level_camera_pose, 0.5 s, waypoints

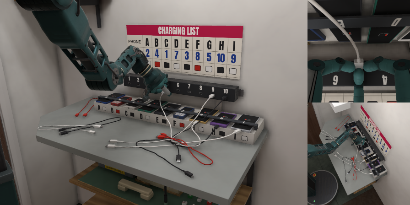R 41 361 1211, 43 63 65, -54 -40 74, 8, tips 0 -16 137, 16 9 136, -2 1 132. Base. Camera 491, -1 33 95, 100 3 0
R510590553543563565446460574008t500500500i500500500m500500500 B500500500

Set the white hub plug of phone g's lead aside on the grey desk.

R511590554543563565446460574000t500505497i493496495m501500500
